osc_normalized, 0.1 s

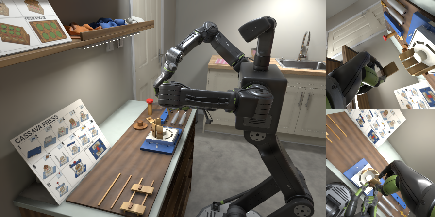R 451 5 264, -27 -6 -96, 93 23 -28, 8, tips 15 30 124, 16 62 124, 7 43 73, -10 40 66, -21 39 59. L 420 -3 218, 94 25 -25, -25 97 1, 10, tips 15 -30 124, 16 -64 125, 7 -45 63, -10 -43 56, -22 -41 51. Base. Camera 161 1078 699, 25 -88 -40, -96 -27 0

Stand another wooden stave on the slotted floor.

[-0.013, -0.005, -0.049, 0.001, 0.006, -0.006, 0.91, 0.000, 0.012, 0.001, 0.000, -0.011, 0.003, 0.000, 0.000, 0.000, 0.000, 0.000, 0.000, 0.000, 0.000, 0.000, 0.002, 0.001, -0.001, 0.000, 0.000, 0.000, 1.00, 0.000, 0.000, 0.000, 0.000, 0.000, 0.000, 0.000, 0.000, 0.000, 0.000, 0.000, 0.000, 0.000, 0.000, 0.000, 0.000, 0.000, 0.000]
